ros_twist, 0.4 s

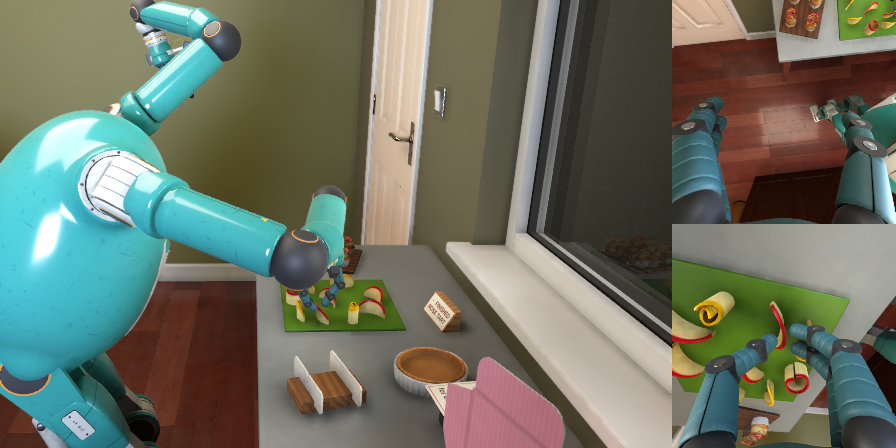R 455 -151 50, 0 16 -99, -100 -3 0, 13, tips 0 -16 146, 12 14 147, -12 14 147. L 243 429 415, 35 -14 -93, -38 -92 0, 126, tips 0 75 145, 12 -74 147, -12 -74 147. Base. Camera 15 -1357 634, 35 89 -30, 94 -35 5

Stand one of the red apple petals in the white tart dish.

right_twist: {linear: {x: 0.000, y: 0.000, z: -0.019}, angular: {x: 0.00, y: 0.00, z: 0.00}}
right_gripper: {position: 0.013}
right_thumb: {thumb_x: 0.000, thumb_y: 0.000, thumb_z: 0.000}
right_index: {index_x: 0.000, index_y: 0.000, index_z: 0.000}
right_middle: {middle_x: 0.000, middle_y: 0.000, middle_z: 0.000}
left_twist: {linear: {x: 0.000, y: 0.000, z: 0.000}, angular: {x: 0.00, y: 0.00, z: 0.00}}
left_gripper: {position: 0.126}
left_thumb: {thumb_x: 0.000, thumb_y: 0.000, thumb_z: 0.000}
left_index: {index_x: 0.000, index_y: 0.000, index_z: 0.000}
left_middle: {middle_x: 0.000, middle_y: 0.000, middle_z: 0.000}
cmd_vel: {linear: {x: 0.000, y: 0.000}, angular: {z: 0.000}}
